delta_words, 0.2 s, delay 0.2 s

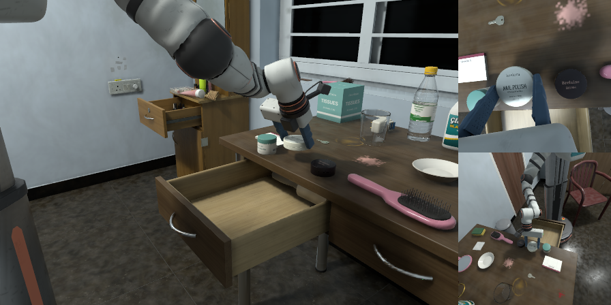R 194 281 798, 38 86 34, 66 0 -75, 71. Camera 1079, -1 36 93, 100 2 0

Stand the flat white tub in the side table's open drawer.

R left 7 up 15 ccw 1 close 13
